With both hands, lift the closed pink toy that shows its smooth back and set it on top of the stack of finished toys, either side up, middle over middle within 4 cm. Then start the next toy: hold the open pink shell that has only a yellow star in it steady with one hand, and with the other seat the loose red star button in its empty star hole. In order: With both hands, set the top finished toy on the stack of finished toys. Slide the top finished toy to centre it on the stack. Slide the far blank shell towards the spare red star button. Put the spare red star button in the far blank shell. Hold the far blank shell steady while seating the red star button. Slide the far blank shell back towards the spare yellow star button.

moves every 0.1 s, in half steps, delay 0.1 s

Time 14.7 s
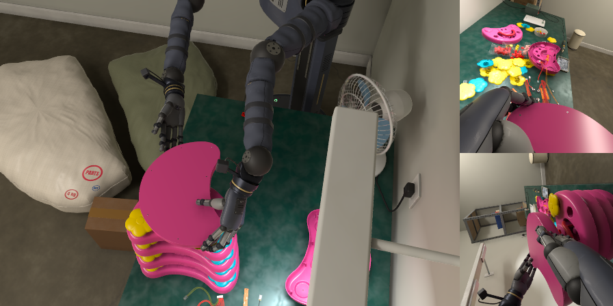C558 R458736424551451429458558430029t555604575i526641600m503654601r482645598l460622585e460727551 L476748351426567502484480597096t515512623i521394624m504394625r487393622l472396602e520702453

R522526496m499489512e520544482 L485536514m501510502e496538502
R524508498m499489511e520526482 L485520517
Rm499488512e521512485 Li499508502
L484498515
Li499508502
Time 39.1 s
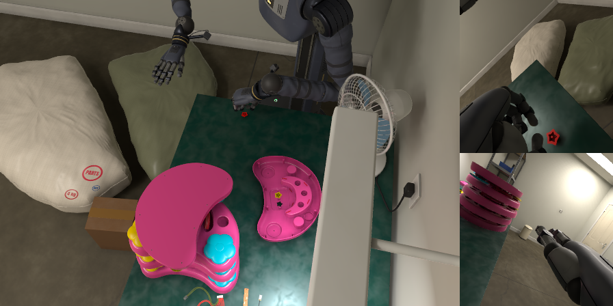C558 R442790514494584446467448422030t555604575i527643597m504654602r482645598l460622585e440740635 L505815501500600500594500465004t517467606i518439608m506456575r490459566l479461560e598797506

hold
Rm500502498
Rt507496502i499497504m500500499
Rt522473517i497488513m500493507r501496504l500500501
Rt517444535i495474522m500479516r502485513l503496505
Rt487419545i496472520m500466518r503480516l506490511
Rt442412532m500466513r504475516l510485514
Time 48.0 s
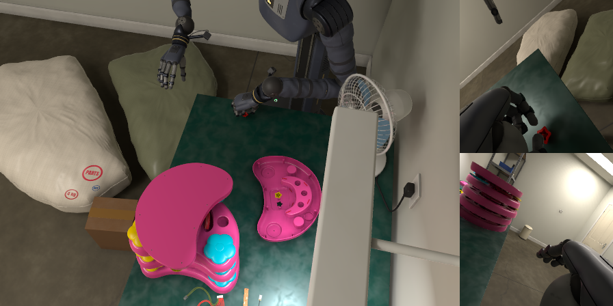C558 R442790514494584446467448422096t515488623i521606624m504606625r488607622l472605602e440740635 L505824501500600500598500478004t518467607i518439608m507457574r490460566l478461559e602796511

L500516500500498500500e510496497
L501508498e506498499
Le503500500
hold
L500502500
hold
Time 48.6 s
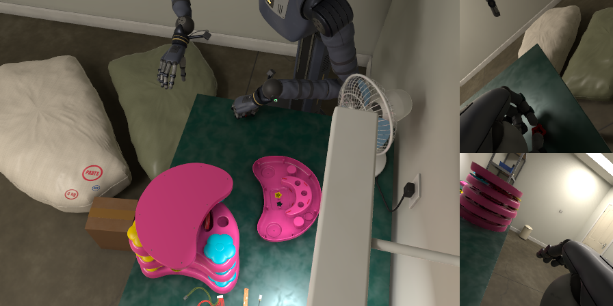C558 R442790514494584446467448422096t515488623i521606624m504606625r488607622l472605602e440740635 L505826501500600500598500480004t518466606i518439608m507457574r490460566l478461559e604795510

hold
Lt500496500i500506499
hold
Li500500499
Lt500501500i500502499
Lt500499499i501505498m500500498r500500498l501500499
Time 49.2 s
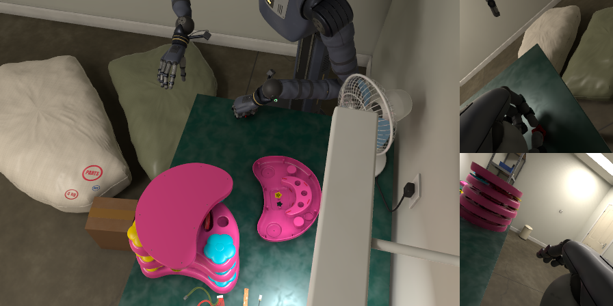C558 R442790514494584446467448422096t515488623i521606624m504606625r488607622l472605602e440740635 L505826501500600500598500480000t518464606i518441608m507457574r490460566l478461559e603795510

Lt500497498i501507497m500500497r500500497l501500497
Lm500500497r500500497
Lt501494498i501507497m500500497r500500497l501500497
L500502500m500500497r500500497
Lm500500497r500500497l500500498
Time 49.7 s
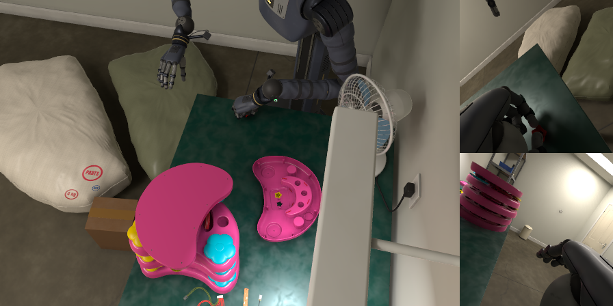C558 R442790514494584446467448422096t515488623i521606624m504606625r488607622l472605602e440740635 L505827501500600500598500480001t518465606i518442608m507457570r490460562l479461556e603795510

Lm500500497r500500497l500500498
hold
Lm500500497r500499497l500499498
hold
Lm500500497l500499498
hold
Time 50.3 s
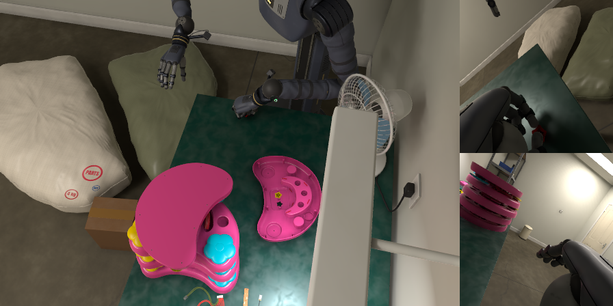C558 R442790514494584446467448422096t515488623i521606624m504606625r488607622l472605602e440740635 L505826501500600500598500480001t518465606i518442608m507457565r490459557l479460552e603795510

Lm500499498r500499499l500499499
hold
hold
Lm500499500r499498499
hold
hold
Lt500495498i501506497
Lt500498499i500503499
Lt500501500i500499500
Lt500502500i500498500
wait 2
Lt500502501
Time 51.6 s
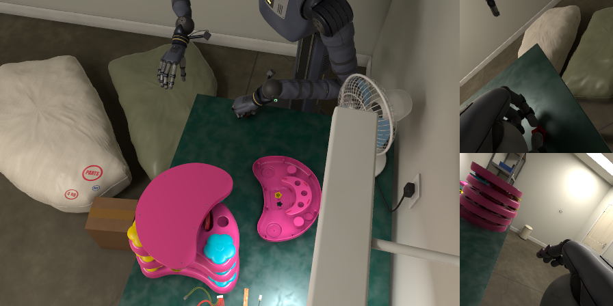C558 R442790514494584446467448422096t515488623i521606624m504606625r488607622l472605602e440740635 L505827501500600500598500480003t517466605i518441608m507455563r490457556l478458551e603795510

hold
Lt500502501
hold
hold
L500498500
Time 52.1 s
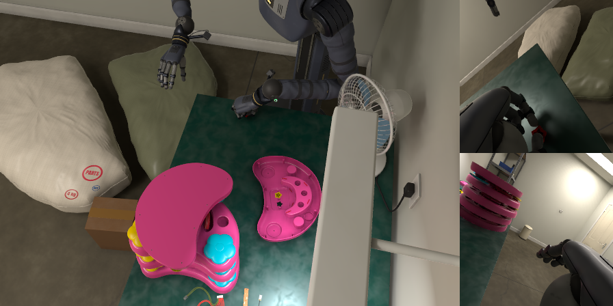C558 R442790514494584446467448422096t515488623i521606624m504606625r488607622l472605602e440740635 L505827501501600500598500480004t517467605i518440608m507455563r490457556l478458551e603795510

L500488500t501502502
L501474498
L501460498t500499500i500499500m500501505r500500503l500502504
L502454501m500502507r500502506l500501503
L500462500i500499499m500502508r501504505l501502506
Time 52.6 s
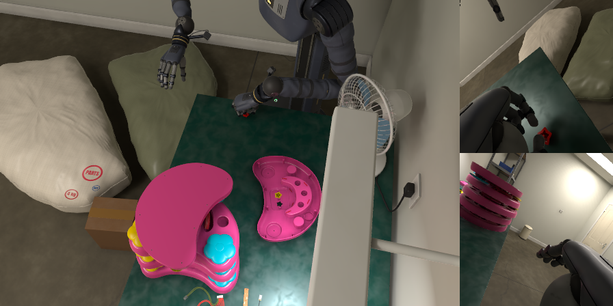C558 R442790514494584446467448422096t515488623i521606624m504606625r488607622l472605602e440740635 L506822501500600500598500480006t518468607i518440608m507455564r490457556l478459552e602795509

L500474500m499500506r500502505l501501504
L500488500r500499504l500500503
Lm500500502r500499503l500500502
Lr500500502
Lm500500501l501500501
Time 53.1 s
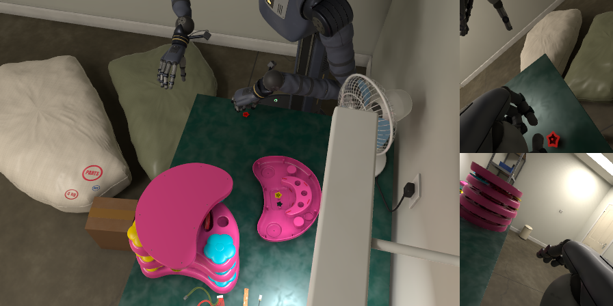C558 R442790514494584446467448422096t515488623i521606624m504606625r488607622l472605602e440740635 L506816501500600500598500480004t518467606i518439608m506457573r490459565l478461558e601796508

Ll501500501
Lr500500501
hold
L502504501500496500500
L503516500500490500500
L503528500499486502500
L503536500499486502500e524492515
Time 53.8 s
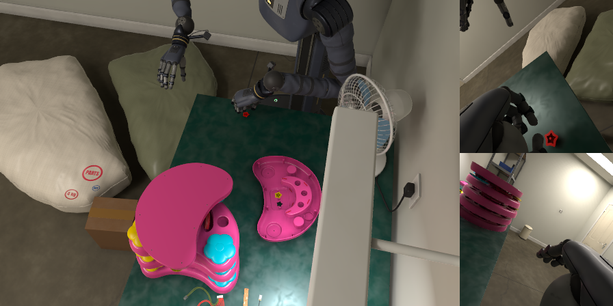C558 R442790514494584446467448422096t515488623i521606624m504606625r488607622l472605602e440740635 L506818501500600500599500484004t518467606i518439608m506457574r490460566l479461560e602796509

L504538501500486500500e524492500
L503532500500490500500
L501524498500494500500
L500514500
hold
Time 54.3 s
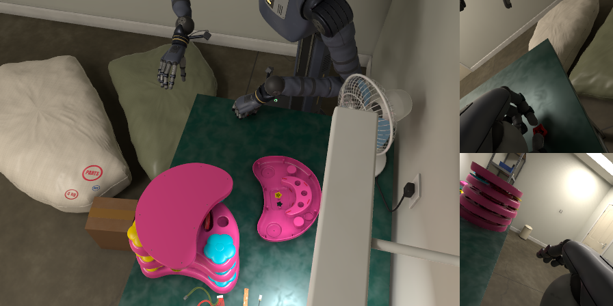C558 R442790514494584446467448422096t515488623i521606624m504606625r488607622l472605602e440740635 L506826501500600500600500494004t518467606i518439608m506457574r490460566l479461560e606794512

hold
hold
L500502500
hold
L500502500
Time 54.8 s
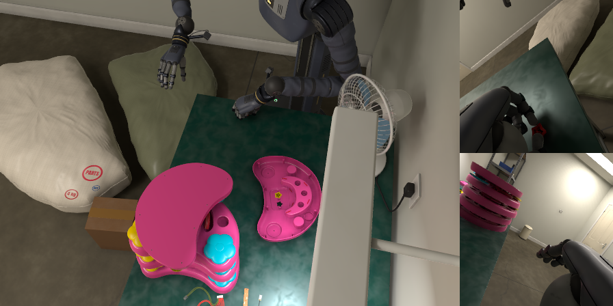C558 R442790514494584446467448422096t515488623i521606624m504606625r488607622l472605602e440740635 L506826501500600500600500494004t518467606i518439608m506457574r490460566l479461560e606794512

hold
Lt500500501
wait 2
Lt500496500i500505500
hold
Li500499500
Lt500501500i500501500
Lt501499498i501504498m500500499r500500499l500500499
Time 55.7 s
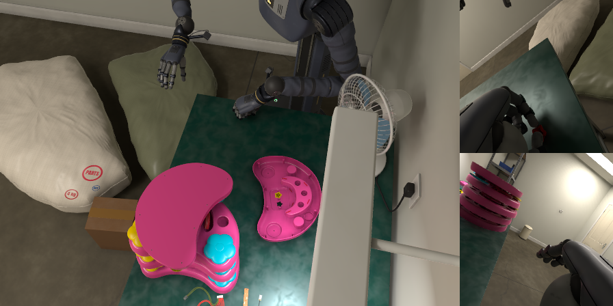C558 R442790514494584446467448422096t515488623i521606624m504606625r488607622l472605602e440740635 L506826501500600500600500494000t517464606i518441608m506457574r490460566l479461560e606794512

Lm500500497r500500497l500500497
L500502500t500497499i501504498m500500497
L500502500i501504498m500500497r500500497l501500497
Lt500495499i501505498m500500497r500500497
Lt500495498m500500497r500500497l501499498
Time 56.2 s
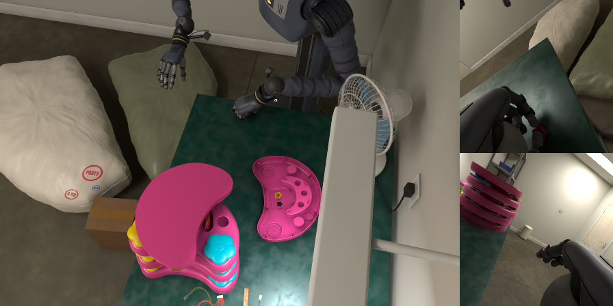C558 R442790514494584446467448422096t515488623i521606624m504606625r488607622l472605602e440740635 L506827501500600500600500494001t518465605i519442607m506457570r490460563l479461557e606794512

L500504500i500506497m500500497r500500497l500500498
hold
Li501506497m500500497r500499497l500500498
hold
hold
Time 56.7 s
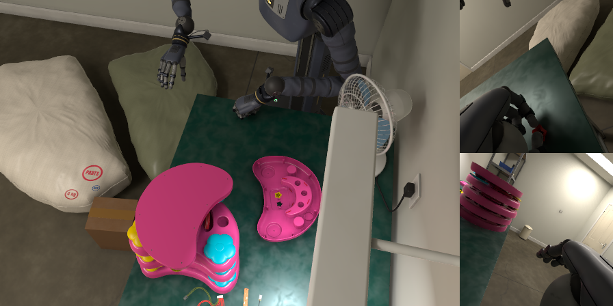C558 R442790514494584446467448422096t515488623i521606624m504606625r488607622l472605602e440740635 L506827501500600500600500494001t518465605i518442608m506457566r490460559l479461553e606794512

Lm500499498r500499498l500499499
L500502500
hold
Lm500499499r499499499l500499499
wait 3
Lt500498499i500503499
Lt500501500i500499500
Lt500502500i500498500
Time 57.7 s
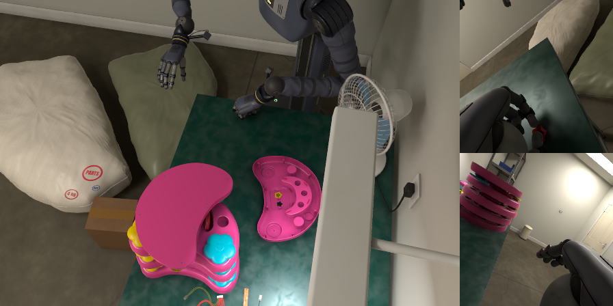C558 R442790514494584446467448422096t515488623i521606624m504606625r488607622l472605602e440740635 L506827501500600500600500494002t518465605i518442608m506455562r490457556l478458551e606794512

hold
Li500499500
hold
hold
L500488500t500501501
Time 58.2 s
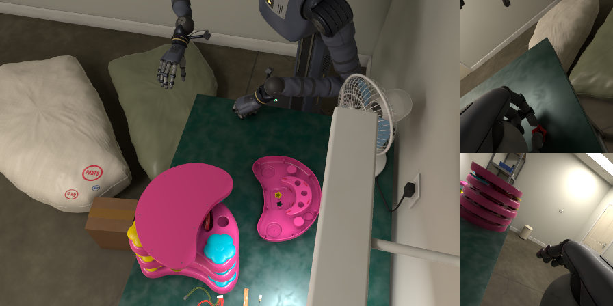C558 R442790514494584446467448422096t515488623i521606624m504606625r488607622l472605602e440740635 L506827501500600500600500494004t518466605i519440608m506455562r490457556l478458551e606794512

L500472500
L501458498t500500501i500499500m500501504r500501502l500501501
L501454498m500501506r500502506l501502506
L500462500m500500506r500501505l500501504
L500474500m500500506l500501502
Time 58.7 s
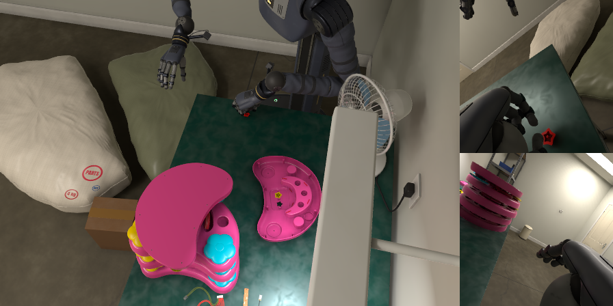C558 R442790514494584446467448422096t515488623i521606624m504606625r488607622l472605602e440740635 L506819501500600500600500494004t518467606i519440608m506456566r490459558l478460553e605795511

L500486500m500500505r500500502l500500502
L502496501m500500502
Lm500500502r500500502
Lr500500502l501500502
Lr500500502
Lm500500501r500500502
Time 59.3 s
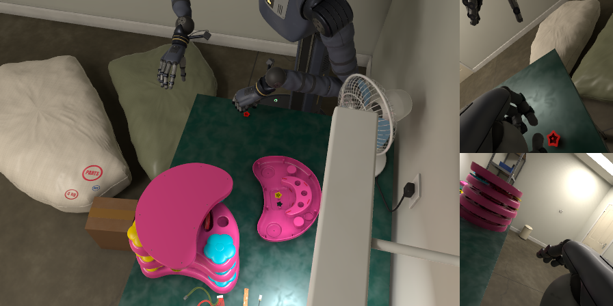C558 R442790514494584446467448422096t515488623i521606624m504606625r488607622l472605602e440740635 L507815501500600500600500494004t518467606i519439608m506456573r490459564l478460558e603795510

Ll500500501
L500502500500498500500r500501501
L500514500500494500500
L502528501500488500500
L502536501500486500500e519492514
L502538501500486500500e522490501
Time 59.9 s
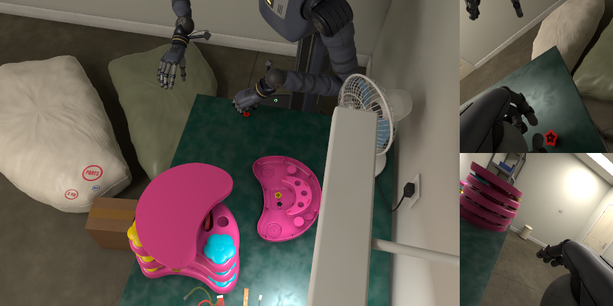C558 R442790514494584446467448422096t515488623i521606624m504606625r488607622l472605602e440740635 L507819501500600500600500498004t518467606i519439608m506456574r490460566l478461559e605795513

L503532500500490500500e517494500
L503524500
L500514500500498500500
L500508500
hold
